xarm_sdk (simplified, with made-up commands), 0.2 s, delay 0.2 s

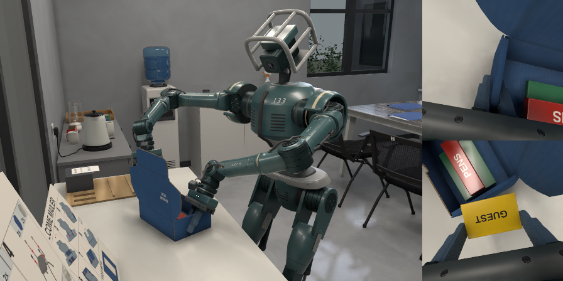R 512 -232 109, 9 32 -94, 95 -31 -1, 85. L 534 40 30, 57 0 -82, 0 -100 0, 9. Base. Camera 1189 972 635, -61 -75 -26, -77 64 -2
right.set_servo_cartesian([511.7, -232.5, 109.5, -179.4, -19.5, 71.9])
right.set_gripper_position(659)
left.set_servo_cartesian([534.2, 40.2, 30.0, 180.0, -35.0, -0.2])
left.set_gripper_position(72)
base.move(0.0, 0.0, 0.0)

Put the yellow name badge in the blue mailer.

right.set_servo_cartesian([500.9, -138.9, 111.2, -179.1, -20.3, 89.7])
right.set_gripper_position(614)
left.set_servo_cartesian([534.0, 40.2, 30.3, 179.7, -34.9, -0.1])
left.set_gripper_position(49)
base.move(0.0, 0.2, 0.0)
